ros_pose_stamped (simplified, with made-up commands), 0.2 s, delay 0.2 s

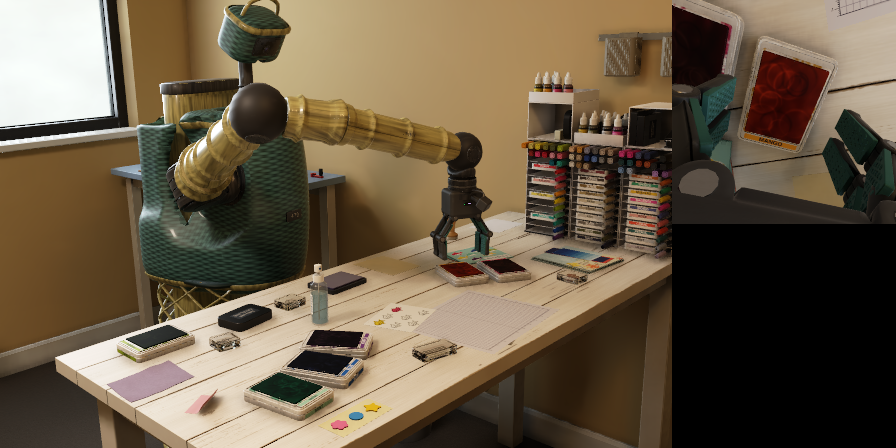R 721 -15 64, -1 0 -100, -58 -82 0, 91. Base. Camera 1505 -1471 542, -60 76 -24, 79 61 -3
pose: {position: {x: 0.7206, y: -0.0152, z: 0.0641}, orientation: {x: 0.953, y: -0.303, z: -0.004, w: 0.000}}
gripper: {position: 0.0915}
base: {forward: 0.0000, left: 0.0000, turn_left: 0.000}

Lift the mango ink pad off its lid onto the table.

pose: {position: {x: 0.7204, y: -0.0144, z: 0.0527}, orientation: {x: 0.953, y: -0.304, z: -0.005, w: 0.003}}
